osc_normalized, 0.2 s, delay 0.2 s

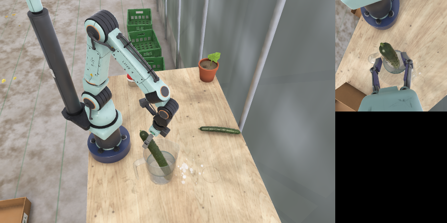R 22 -206 185, -3 33 -94, 100 4 -2, 50. Camera -386 -562 920, 55 39 -74, 58 -82 0

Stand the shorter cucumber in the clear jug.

[0.146, -0.040, 0.051, -0.117, 0.005, 0.078, -0.08]
